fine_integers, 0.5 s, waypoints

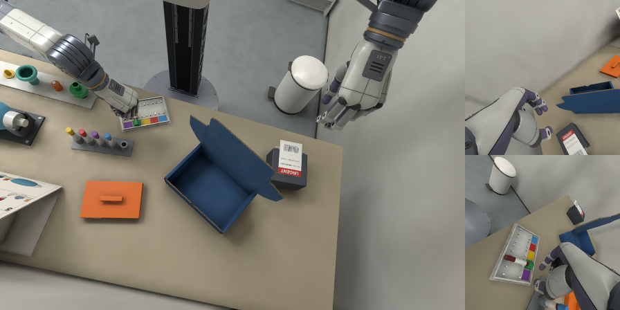R 432 -46 875, 23 -10 -97, -16 98 -14, 9, tips 15 30 124, 15 64 126, 6 44 74, -10 40 66, -21 39 60. L 459 424 1215, 0 0 -100, -100 0 0, 30, tips 15 -24 124, 24 -69 125, 7 -70 125, -10 -40 66, -21 -39 60. Camera 745 222 1612, -34 10 -93, -20 96 18
43213,-4554,87532,-2586,29039,-1764,943,1489,2950,12430,1546,6428,12557,620,4358,7421,-992,4029,6596,-2100,3888,5981,45914,42395,121470,22207,-22216,10,2985,1471,-2443,12436,2360,-6905,12525,674,-6951,12518,-968,-4033,6611,-2139,-3928,5961

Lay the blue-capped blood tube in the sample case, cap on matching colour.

46552,-5302,86589,765,23359,-978,957,1504,2945,12428,1532,6468,12559,658,4365,7355,-995,4024,6644,-2065,3891,6000,45918,42402,121465,22208,-22221,-1,2981,1469,-2480,12386,2370,-6843,12489,628,-6902,12484,-972,-4038,6603,-2094,-3935,5898
